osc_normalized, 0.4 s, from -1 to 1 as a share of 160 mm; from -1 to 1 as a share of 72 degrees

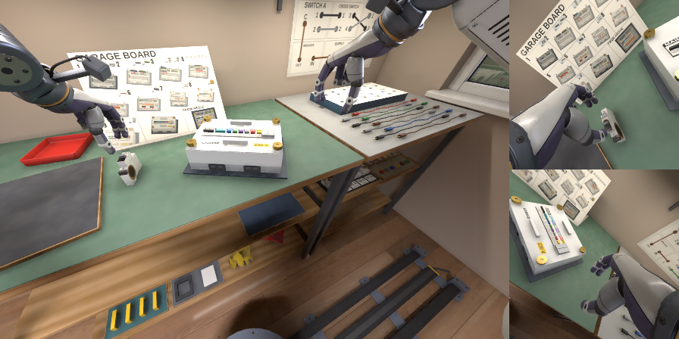R 541 -205 192, 0 0 -100, 88 47 0, 61, tips 15 9 124, 24 84 126, 7 85 125, -10 40 66, -21 39 59. L 512 330 113, 0 0 -100, -98 -20 0, 56, tips 15 -11 124, 24 -82 125, 6 -83 125, -10 -40 66, -21 -39 59. Base. Head -2 41. Camera 134 -3 337, 75 -3 -66, -4 -100 0

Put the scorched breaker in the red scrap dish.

[0.000, 0.000, 0.000, 0.000, 0.000, 0.000, -0.27, 0.000, 0.000, 0.000, 0.000, 0.000, 0.000, 0.000, 0.000, 0.000, 0.000, 0.000, 0.000, 0.000, 0.000, 0.000, -0.026, -0.004, -0.227, 0.000, 0.000, 0.000, -0.17, 0.000, 0.000, 0.000, 0.000, 0.000, 0.000, 0.000, 0.000, 0.000, 0.000, 0.000, 0.000, 0.000, 0.000, 0.000, 0.000, 0.000, 0.000, 0.000, 0.000]
